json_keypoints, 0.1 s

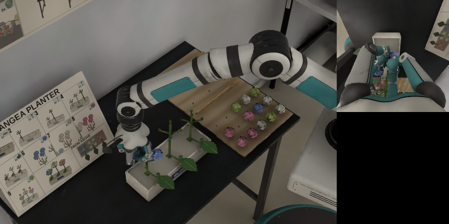R 629 305 169, 0 0 -100, 35 -94 0, 33, tips 0 -24 147, -11 4 125, 16 22 147, 12 -18 99, -24 -8 147. Base. Camera 37 1121 1545, 32 -56 -76, -87 -49 0
{"arm": {"points": [628.8, 304.6, 289.2, 619.3, 329.4, 169.2, 637.8, 279.7, 169.2], "thumb": [0.0, -24.5, 146.7], "index": [-11.2, 4.1, 125.5], "middle": [16.1, 22.2, 147.1], "ring": [12.3, -17.8, 98.7], "little": [-24.1, -8.5, 146.8]}, "base": [0.0, 0.0, 0.000]}

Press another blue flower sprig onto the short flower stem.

{"arm": {"points": [629.8, 304.4, 284.5, 622.8, 322.3, 164.5, 636.1, 286.5, 164.5], "thumb": [0.0, -24.4, 146.7], "index": [-12.4, 4.4, 125.1], "middle": [11.9, 18.5, 145.1], "ring": [11.8, -17.0, 101.1], "little": [-19.8, -6.3, 145.1]}, "base": [0.0, -0.1, 0.000]}
